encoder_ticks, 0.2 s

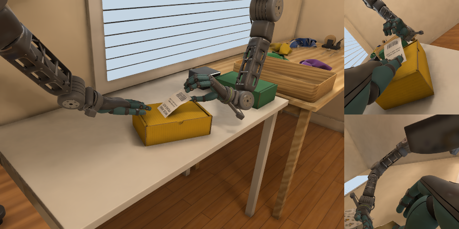R joints -8 35 -87 67 23 87 -35, 74 -64 887, 63 75 -23, -4 32 95, 23, tips 15 28 124, 21 66 126, 4 66 125, -13 67 122. L joints 32 53 -106 93 -31 22 46, 171 141 799, -6 -28 -96, 16 94 -29, 27, tips 55 -104 74, 27 -143 97, 4 -149 107, -18 -145 98. Torso joints 637. Base. Camera -450 680 1271, 56 -69 -46, -77 -64 4
1952,2449,1055,2810,2314,3039,1655,23,15,28,124,21,66,126,4,66,125,-13,67,122,2414,2648,842,3110,1692,2303,2569,27,55,-104,74,27,-143,97,4,-149,107,-18,-145,98,637,0,0,2048

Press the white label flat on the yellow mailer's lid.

1945,2419,1062,2776,2329,3055,1667,23,15,28,124,21,67,125,4,66,125,-13,67,122,2418,2660,847,3109,1696,2315,2567,28,55,-104,74,27,-143,97,4,-153,102,-18,-144,98,637,0,0,2048
